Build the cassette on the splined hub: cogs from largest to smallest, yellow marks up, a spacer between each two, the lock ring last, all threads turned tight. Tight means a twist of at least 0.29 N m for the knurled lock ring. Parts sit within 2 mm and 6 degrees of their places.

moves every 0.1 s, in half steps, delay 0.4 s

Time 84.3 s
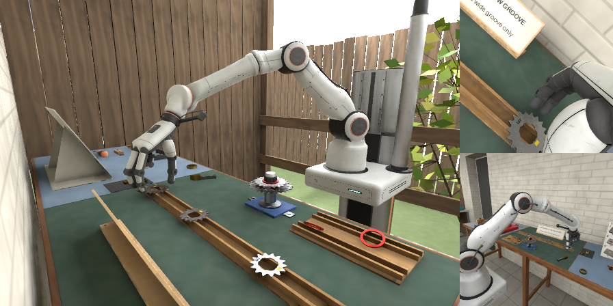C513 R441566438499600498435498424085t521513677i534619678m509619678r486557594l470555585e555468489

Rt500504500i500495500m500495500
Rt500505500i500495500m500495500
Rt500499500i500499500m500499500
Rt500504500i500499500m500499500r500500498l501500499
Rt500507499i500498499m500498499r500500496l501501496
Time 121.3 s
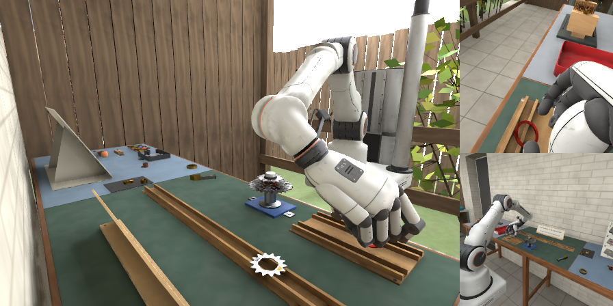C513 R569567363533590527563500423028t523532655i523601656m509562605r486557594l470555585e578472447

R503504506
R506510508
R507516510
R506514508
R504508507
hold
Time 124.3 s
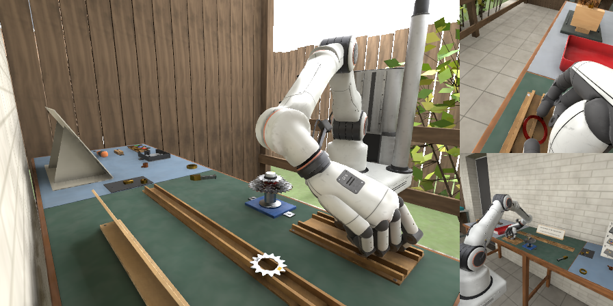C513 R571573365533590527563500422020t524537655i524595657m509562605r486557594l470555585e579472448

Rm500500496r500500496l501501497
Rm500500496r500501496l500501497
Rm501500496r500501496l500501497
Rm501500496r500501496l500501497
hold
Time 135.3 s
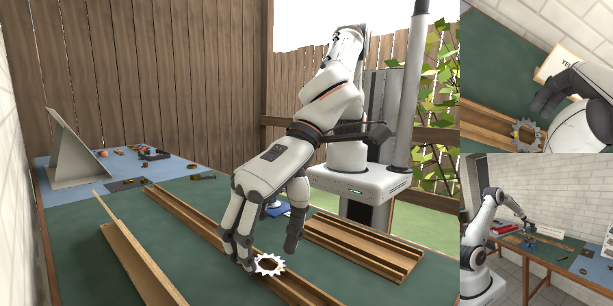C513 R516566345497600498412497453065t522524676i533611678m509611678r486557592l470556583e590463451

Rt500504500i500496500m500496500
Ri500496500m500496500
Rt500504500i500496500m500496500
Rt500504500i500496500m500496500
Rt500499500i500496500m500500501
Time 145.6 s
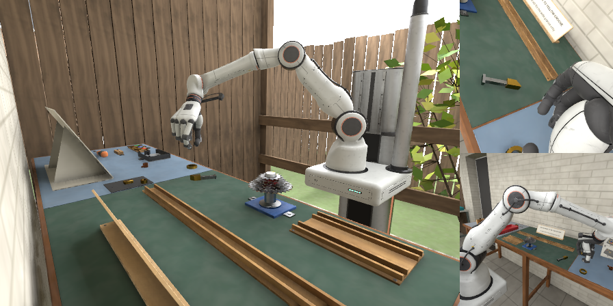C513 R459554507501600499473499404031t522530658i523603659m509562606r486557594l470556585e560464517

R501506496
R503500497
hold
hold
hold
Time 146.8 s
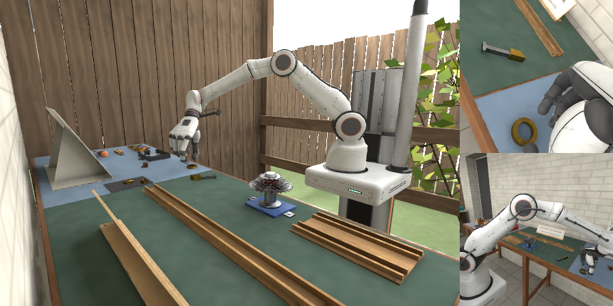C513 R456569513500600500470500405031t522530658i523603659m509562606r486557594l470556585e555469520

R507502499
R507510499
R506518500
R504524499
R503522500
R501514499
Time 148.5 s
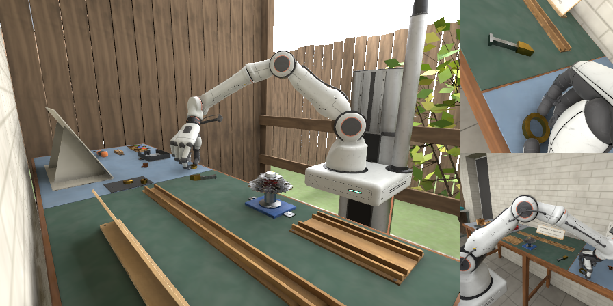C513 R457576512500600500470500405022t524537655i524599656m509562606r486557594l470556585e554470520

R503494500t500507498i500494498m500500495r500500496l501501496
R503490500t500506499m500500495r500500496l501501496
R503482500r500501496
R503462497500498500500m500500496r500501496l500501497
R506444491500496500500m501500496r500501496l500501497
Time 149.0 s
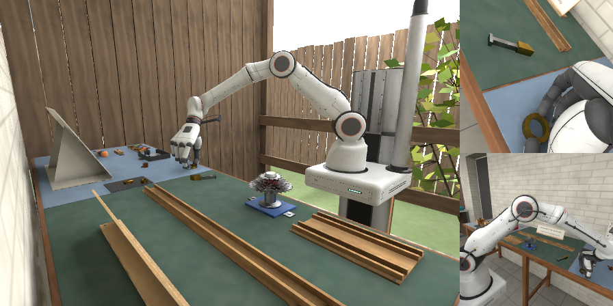C513 R457576512500600500470500405021t524536654i524597656m509561601r486557590l470556581e554470520

R520430474500488500500
R534426455500480500500m500501496r499501497l500501497
R545428438500474500500
R552436428500470497500m500501497r499502498l500501498
R558450419500468497500m500502498r500502498l500501499
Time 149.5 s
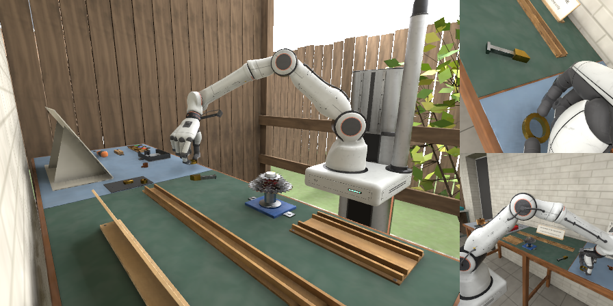C513 R457569512500600500471500404021t524537655i524597656m509562594r486558584l470558576e556468519

R560462413500466497500
R563478411500466497500
R563490411499466499500
R563496411497466497500
R562498412499466496500
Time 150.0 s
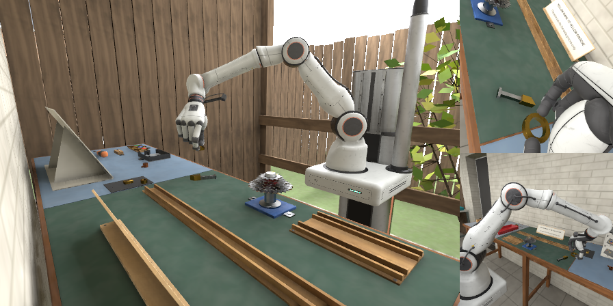C513 R469552495499600501495500400022t524537655i524597656m509563589r486560580l469559572e564459512

R563500411499466496500
R563498411499466499500
R565498409499466499500
R565498412499466499500
R563498413499466499500
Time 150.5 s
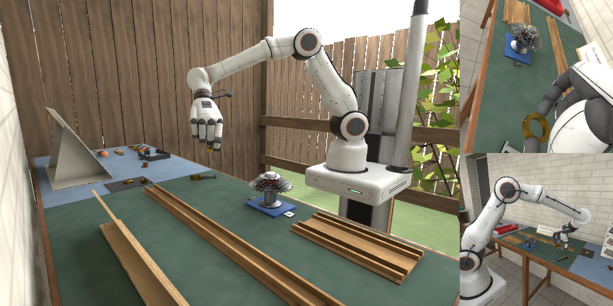C513 R485549470499600501528501404023t524537655i524597656m509564589r486560580l469560572e571454502

R563498413500466497500
R562498412500466497500
R562498412497466497500
R563498413497466497500
R560496416499468499500
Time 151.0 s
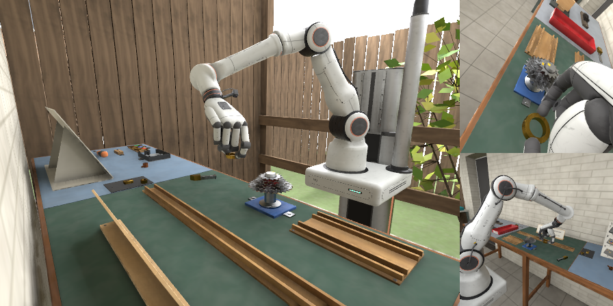C513 R502549446499600501557501418023t524537655i524597656m509564589r486560580l469560572e576452493

R553496423499470499500
R546498436499472499500
R529502459499480499500
R517502480499490499500
R504500496
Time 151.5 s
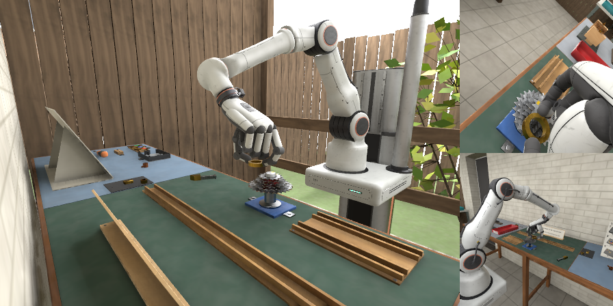C513 R519549421499600501580501440023t524537655i524597656m509564589r486560580l469560572e577453482

hold
R500496503497500500500
hold
hold
hold
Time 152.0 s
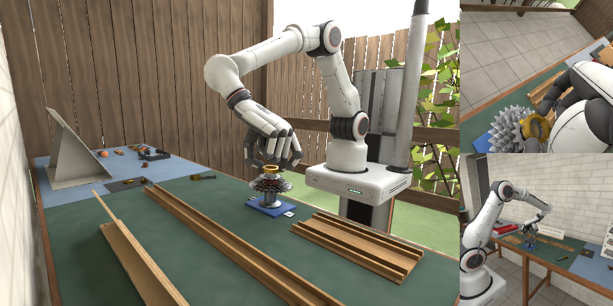C513 R526550411500600501589501454023t524537655i524597656m509564589r486560580l469560572e577455476

hold
R500498503
hold
hold
R500496503
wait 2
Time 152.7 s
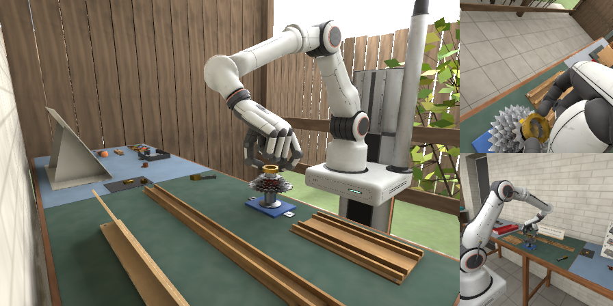C513 R526550411500600500589500454023t524537655i524597656m509564589r486560580l469560572e577455476

R501498501
R501500501
R501504501
R501506501
R501506501
R501506501
hold
R500500503
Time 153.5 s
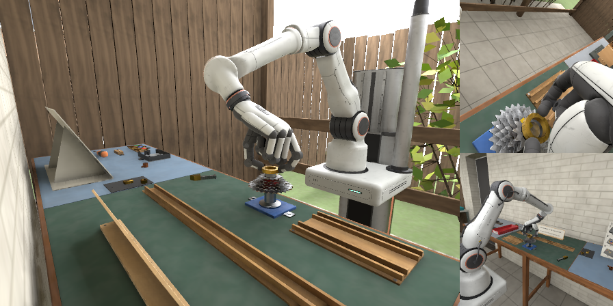C513 R526551411500600500589500454023t524537655i524597656m509564589r486560580l469560572e577456476

hold
hold
R501498501500508500500t500507498i501494498r499501499
R501498501501522499500i501493498
R500498503500556500500
R500500503500590500500
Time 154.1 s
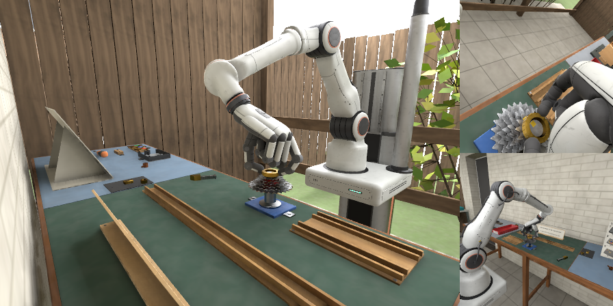C513 R526553411500600500589500454022t524537655i524597656m509564589r486560580l469560572e576456476

R500498503499604501500
R500498503499604501500
R501498504497594503500
R500498503499584504500
R501498501499576504500
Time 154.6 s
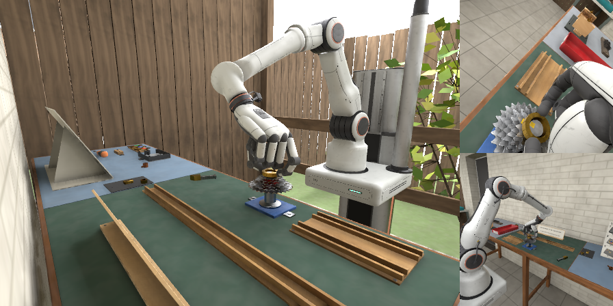C513 R526553411501600501563501422022t523537654i524596656m509564589r485561579l469560572e583450482

R501498501499564504500
R501500501500556503500
R501500501501548501500
R501500501501540501500
R501500501500536503500
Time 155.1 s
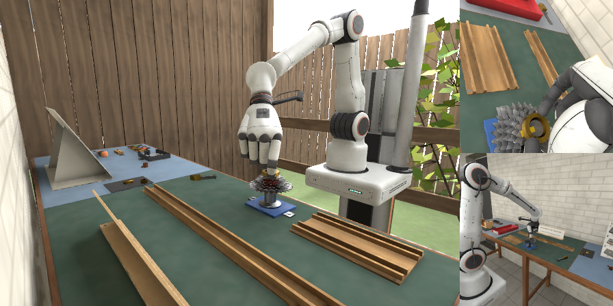C513 R526553412501600500482501402023t523536654i524596656m509564589r485561579l469560572e604442494

R501498501500534503500
R501500501501530501500
R501500501501530501500
R501500501501530501500
R500500503503530500500
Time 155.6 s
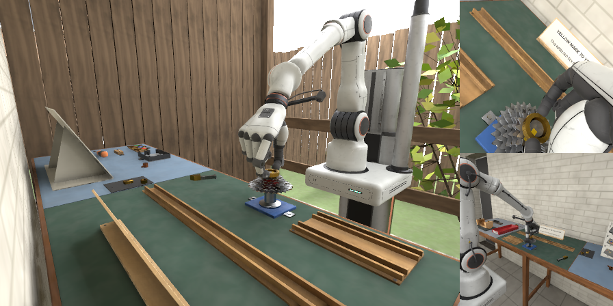C513 R526553412501600500441500419023t523536654i524596656m509564589r485561579l469560572e613441499

R500500503503534500500
R501500501501536501500
R501500501501536501500
R500500503503546500500
R500500503503554500500t503508498
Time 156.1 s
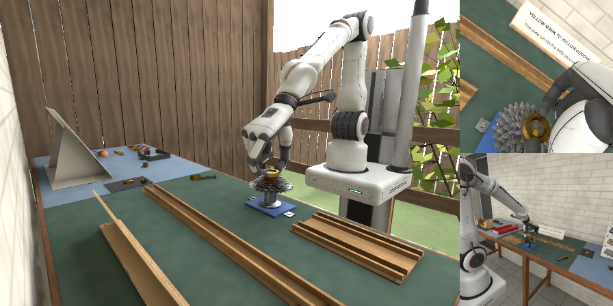C513 R526553412501600499420500440022t523537654i524596656m509564589r485561579l469560572e615441501

R500500503503560500500
R500500503503572500500
R501500501503586500500
R500500500503596500500
R500500500504600499500
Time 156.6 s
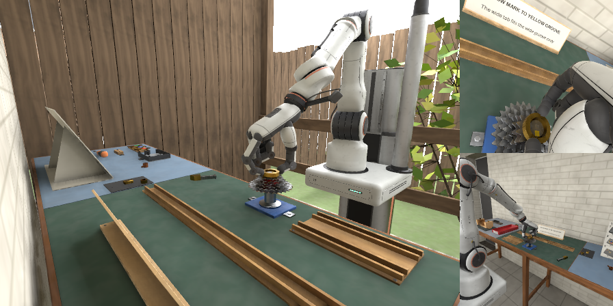C513 R526553411500600499403500477022t523537654i524596656m509564589r485561579l469560572e614441498

R500500500504602499500
R500500500504608499500
R500500500503610497500
R500500500501612496500
R500500500501614496500
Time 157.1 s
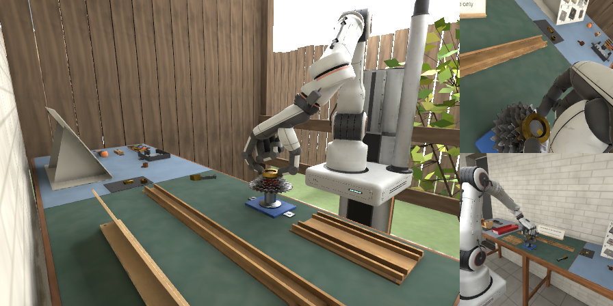C513 R526553412499600498417500555022t524537654i524596656m509564589r485561579l469560572e604445480

R500500500501612496500
R500500500499612496500
R499500501497616497500
R499498501497610497500
R499498501497602497500
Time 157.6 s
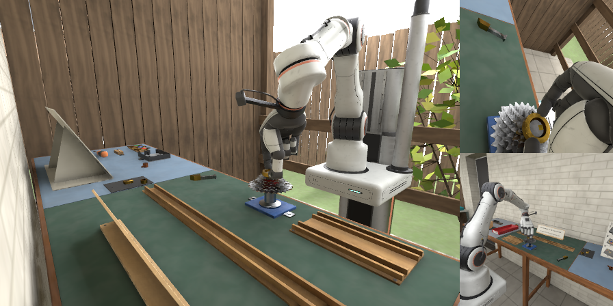C513 R526553411498600500517500599022t524537654i524597656m509564589r485561579l469560572e583461458

R499498501496594496500t501506499i501494498
R500498503496564496500t500502500i500498500
R501498501497534497500t500499500i500501500
R501496501496508499500t500499500i500501500
R501492501496486499500t500498500i500502500
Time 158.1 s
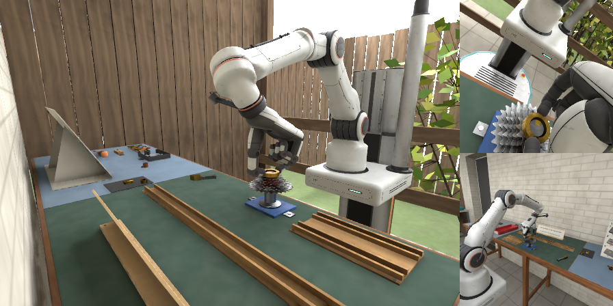C513 R526553411498600502589501545022t524537654i524597656m509564589r485561579l469560572e573466460

R501492501497454500500i500502500
R503496500499424499500
R503498500500406500500t500499500m500499502r500499501l500499501
R503498500501398501500t500499500m500499508r500500505l501498505
R503496500501392501500m500497510r501498505l500499505
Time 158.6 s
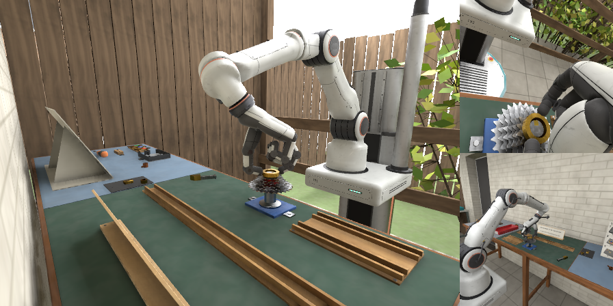C513 R526553411500600501598500520025t523535654i524599656m509564589r485561579l469560572e571464464

R501496501503392500500t500499500m500498510r501498509l501497508
R501496504501392501500m500499508r500498507l501499504
R503496503501394501500r500499506
R503494503501394501500m500501503l501500502
R500496503501392501500r500500503
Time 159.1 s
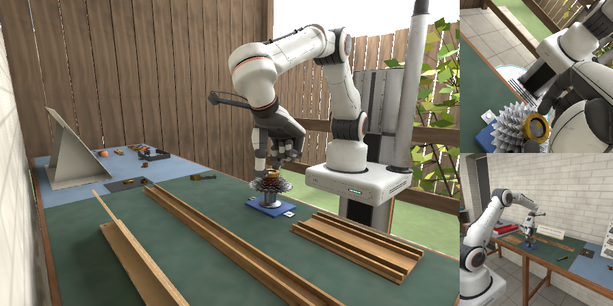C513 R526553411500600499548501588026t524534654i524600656m509562596r486560584l469558576e579464458

R501496504499392501500m500500501l500500502
R503496503499394501500l500500502
R503494503499396501500
R501494501499400501500l501499501
R500494503496408501500l501499501
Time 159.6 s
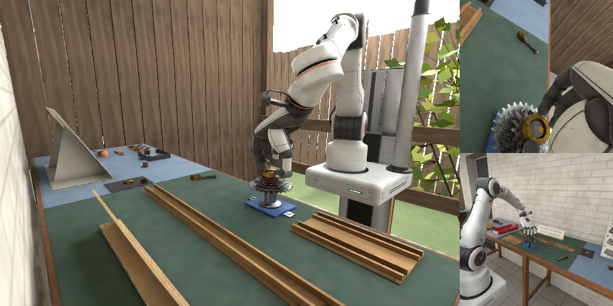C513 R526553412501600500450500587027t524533654i524600656m509562604r486557592l470556582e596451468

R500496503496420501500
R500496503496428501500t500502500
R500496503497444500500t500507500i500496500
R500494503496468501500
R499494501497486503500i500496500
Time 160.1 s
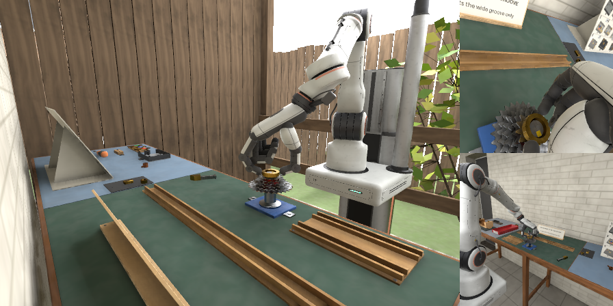C513 R526553411501600501400501508027t524533654i524600656m509562605r486557594l470556584e610442491

Rt500501499i500499499
Rt500503498i501496498m500500497r500500497l500501497
R499496501499500499500t500506497i501493497m500499495r500500496l501500496
Rt500507498r500500496l501501496
Rt500507498i501493498m500500495r500500496l501501496
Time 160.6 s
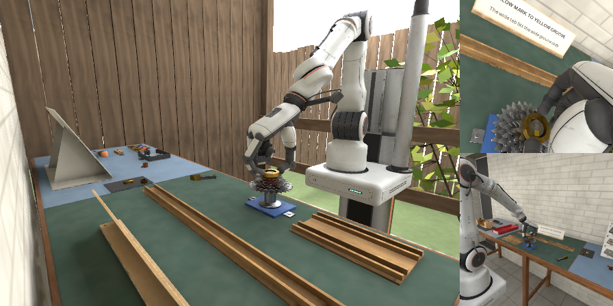C513 R526553412500600500406500465022t524537655i524598657m509562605r486557594l470555584e614441499

Rt500508498m500500495r500500496
R500496503500504500500r500501496l500501497
R500494503500510500500m500500496r500501496l500501497
R500496503500530500500m500500496r499501496l500501497
R500496503500558500500
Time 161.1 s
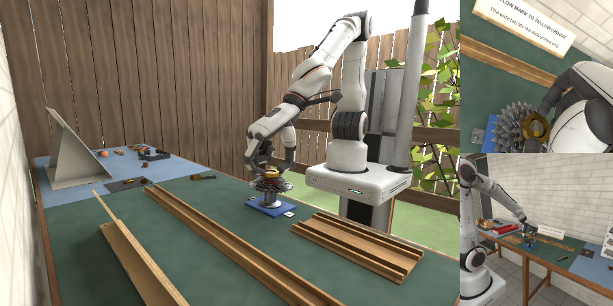C513 R526553412500600500406500465021t524537654i524597656m509561599r486557589l470557579e614441499

R500496503500576500500i501493498m500501497r499501497l500501497
R500498503503588500500
R501498501503594500500
R501498501503602500500t501509497m500502498r500502498
R501498501503606497500
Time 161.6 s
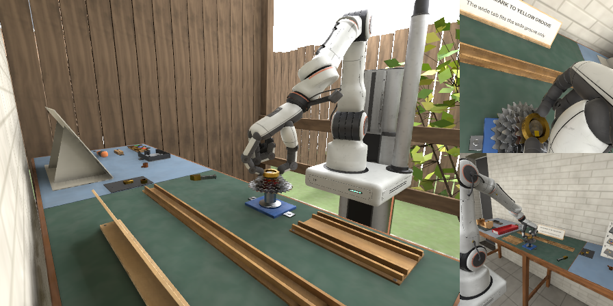C513 R526552412500600499401500489020t524537655i524596656m509561593r486558583l470558575e613441496

R500500500503606497500
R499500501501606496500
R499500501501606496500
R499500501500606497500
R499500501500606497500
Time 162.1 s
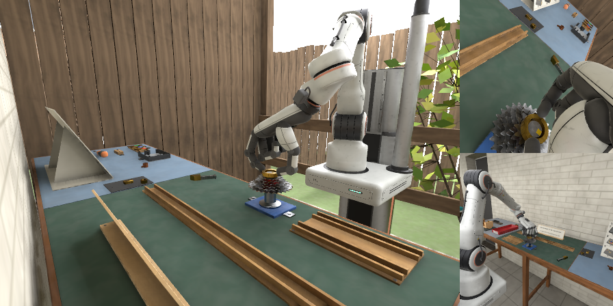C513 R526552412499600499431500573021t523537655i524595656m509564589r486560580l469559572e601447475

R499500501499606496500
R497500500499606496500
R499500501497606497500
R499500501497600497500
R499498501497594497500t502507498i501494498r500501499
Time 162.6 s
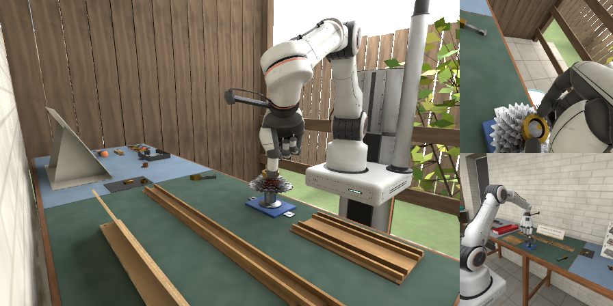C513 R526552411498600501525500597021t523537655i524596656m509564589r486560580l469559572e584461458

R500498503496572499500t501503499i501497499
R500498503494540500500t499500500i499500500r500499500
Rt500499500i500501500r500499500
R500498503497494500500t500498500i500502500
R501498501497464500500t500498500i500503500
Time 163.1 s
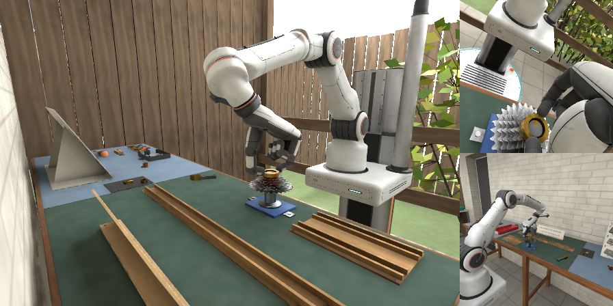C513 R526552411500600502595500533021t523538654i524596656m509564589r486560579l469559572e572466462

R501498501497432500500t500497500
R501498501500410500500
R501498501501398501500m500500501r500500501l500500501
R503498500501394501500m500499507r500499502l501497504
R503496503503392500500m500497510r500498509l501497507
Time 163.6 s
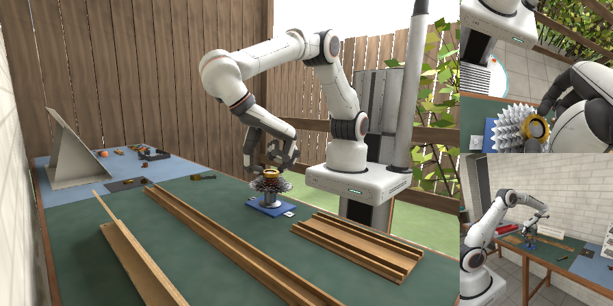C513 R526552411500600500596500527024t523536655i524598656m509564589r486560580l469559572e572465463

R501496504503394500500m500498511r500498507l500498505
R500498503501392501500m500500508l500499503
R501496501500392503500m500501506r500500503l501500502
R503494503500392503500l501500502
R501496504500392503500r500500503l501500502
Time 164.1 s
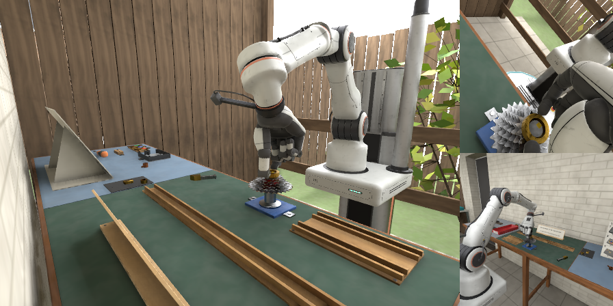C513 R526552411500600499535501594027t523533655i524600656m509562596r486558583l469556576e582462458

R500496503499392501500r499500503l500500503
R500496503499394501500r499500503
R501496501499398501500r500500503l500500503
R503496503499404501500
R500494503497412500500
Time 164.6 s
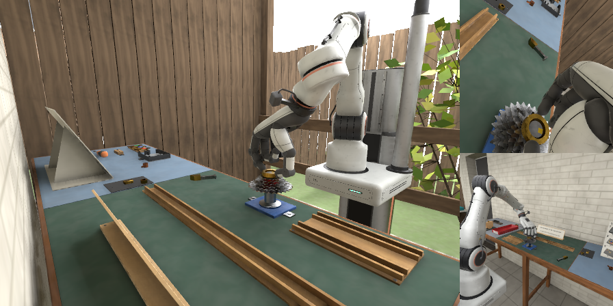C513 R526553412500600500439500579026t523533655i524600656m509562605r486558590l470556581e599449471

R500494503496424501500
R501496501496438501500t501506500i500496500
R501496501496460501500t501507500
R499494501496482501500i500499500
R499496501497500500500t500500499i500499499
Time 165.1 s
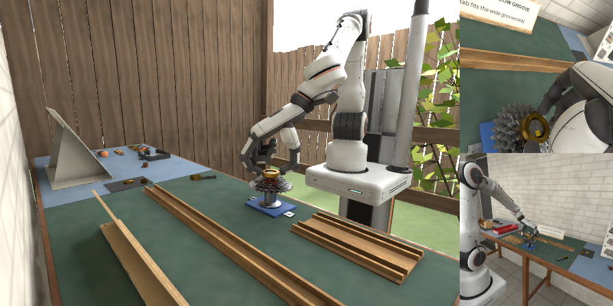C513 R526553412501600502400501497027t523533655i524600656m509562605r486557594l469555585e611442493

R499496501500520500500t500502498i501496498m500500498r500500497l501500498
R500496500500548500500t500506498i501493498m500499495r500500496l501501496
R501498501500570500500r500500496
R501498501501584501500t501505499i500496499m500500495r500500496l501501496
R500500500503594500500t501504499i500497500m500500496r500500496l501501497
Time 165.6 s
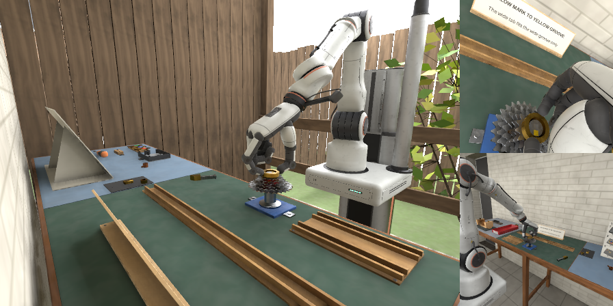C513 R526553412500600500406500467022t524537655i524598656m509562605r486557594l469555585e614441499

R500500500503600500500m500500496r500500496l500501497
R500500500501602499500t501503499i500498500m500500496r499501496l500501497
R500502500501606499500
R500502500503608497500m500501500r499501499l501500500
R500502500503606497500r500501501l500499501
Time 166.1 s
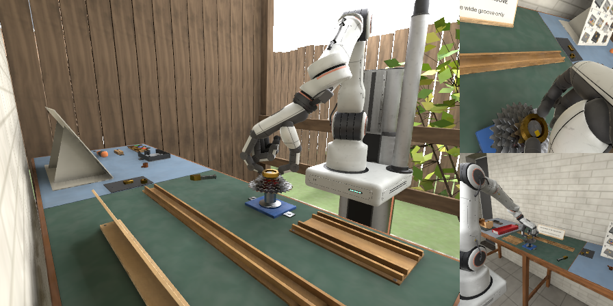C513 R526552412500600499405500533020t523537654i524596655m509562598r486558588l470557579e608443487

R500502500501608496500t502505499m500500502
R500502500501608496500i500497499
R499502501500608497500
R499502501500606497500
R499500501500606497500
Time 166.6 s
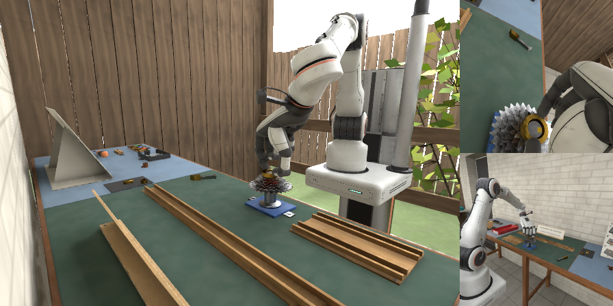C513 R526552412498600500476500597021t523537654i524596656m509562595r486558585l470558577e593454464

R499500501497604497500
R499500501497596497500i500495499m500501498r500500499l501501499
R500500503497586497500t501503499i501497499m500500499
R500500503499556499500t500501500i500499500l500499500
R500500503497528500500t500499500i500501500m500499501r500500501l500499501
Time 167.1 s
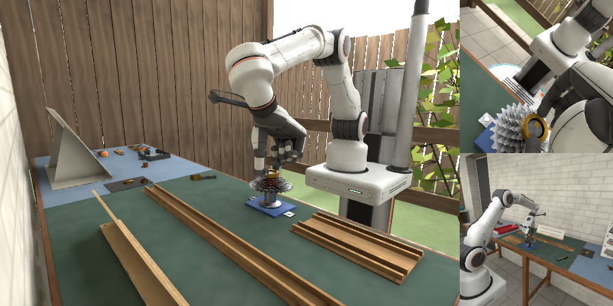C513 R526552411499600501571500570020t523538654i524596656m509562596r486559585l469557577e576466458

Rt500499500i499502500m500500501
Rt500497500i500503500
Rt500497500i500503500
hold
R500496503499498499500m500500503r500499502l500500502
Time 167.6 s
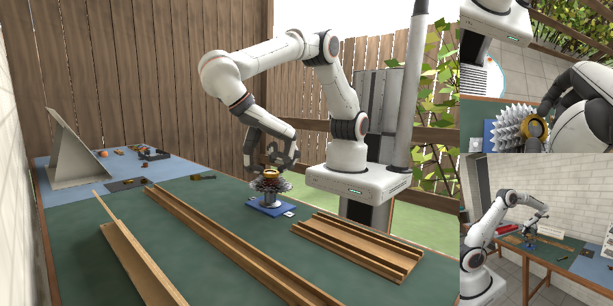C513 R526552411500600501599500514020t523537654i524596656m509562596r486559585l469557577e571464465

R500498503500490500500m500500506r500498504
R500498503500474500500t500499501m500500507r500499506l500500504
R503498500500446500500m500500505r500500503
R503498500500420500500m500500503r500500503
R503498500501404501500r500500502l501500502
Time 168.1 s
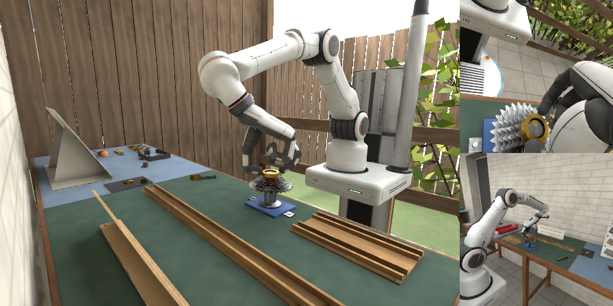C513 R526553411500600500599500514026t523534654i524600656m509562597r486558586l469557578e571464465

R503498503501396501500r500500502
R503496503501394501500m500500501
R503496503501392501500r500500501l501499501
R503494503503392503500
R500496503503392503500l500499501
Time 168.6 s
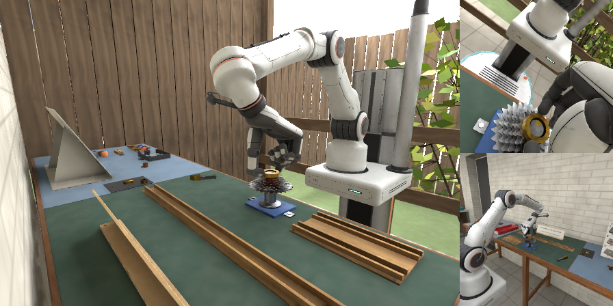C513 R526553411500600499575501566027t523533655i524600656m509562605r486557592l469557582e575466459

R500496503501392501500
R501496504500392500500
R503494503499392501500
R501494501497394503500
R501496501497398503500
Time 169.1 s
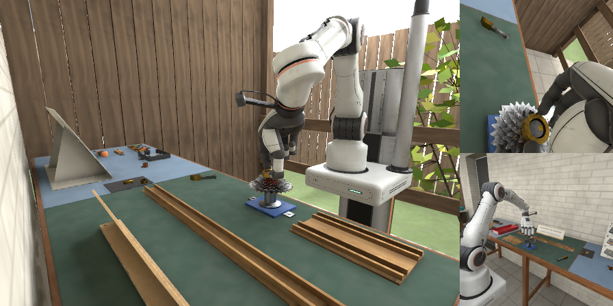C513 R526553412500600500483500599027t523533655i524600656m509562606r486557594l470555584e591456462

R501496504499402501500
R501496504499410501500
R501496501496422501500
R501496501496430501500t501504500i500498500
R500494503496452501500t501507500i500496500
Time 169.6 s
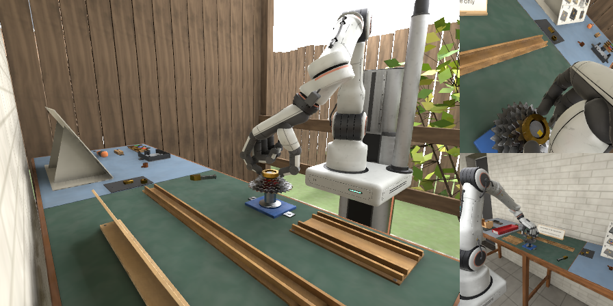C513 R526553411501600501407501538027t523533655i524600656m509562606r486557594l469555584e606444484

R499494501496476501500i500496501
R499496501497494500500t500499500i499500500
R500496503499512499500t500502499i501498499m500500499r500500499l501500499
R501498501499538499500t500505498i501495498m500499495r500500496l501501496
R501498501500564500500t500508497i501493497
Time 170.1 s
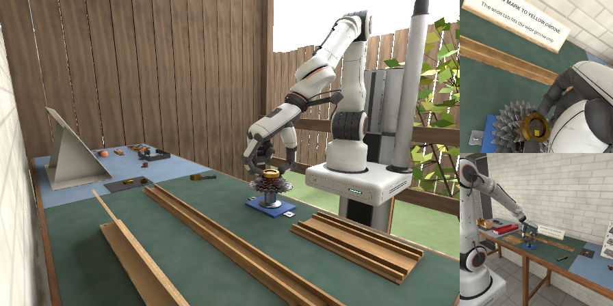C513 R526553412500600501405500469023t524536655i524598656m509562606r486557594l469555584e614441498

R500498500501578501500t501506498m500500495r500500496l501501496
R500498500501588501500t501507498i501493498m500500495r500500496l501501497
R500498500503596500500r500500496l501501497
R500498500503604500500m500500496r500501496l500501497
R500500500503604497500m500500496r499501496l500501497
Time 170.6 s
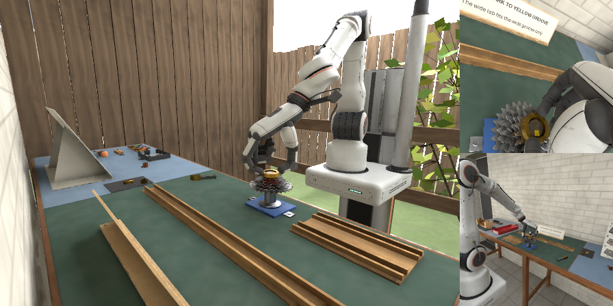C513 R526552412500600499400500500020t523537654i524596655m509561601r486557590l470556581e611442492

R500500500503606497500m500500496r499501496l500501497
R500500500503606497500t502509497m500500496r499501496l500501497
R500500500501608499500
R497500500500606497500m500502498r500502498l500501498
R497500500500608497500
